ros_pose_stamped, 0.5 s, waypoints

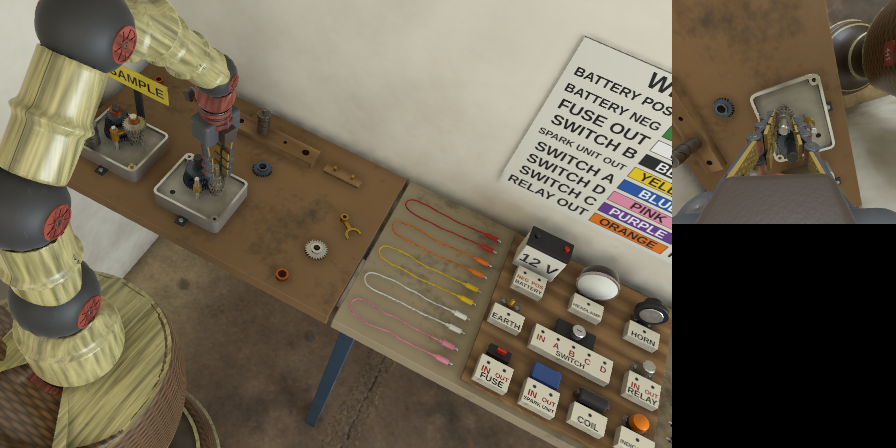R 505 58 108, 1 0 -100, -98 21 -1, 25. Base. Camera -192 -467 1169, 56 18 -81, 50 -85 16
pose: {position: {x: 0.5049, y: 0.0581, z: 0.1083}, orientation: {x: -0.630, y: 0.777, z: -0.002, w: 0.003}}
gripper: {position: 0.0248}
base: {forward: 0.0000, left: 0.0000, turn_left: 0.000}

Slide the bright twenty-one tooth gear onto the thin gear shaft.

pose: {position: {x: 0.5053, y: 0.0586, z: 0.0998}, orientation: {x: -0.630, y: 0.777, z: -0.002, w: 0.003}}
gripper: {position: 0.0004}
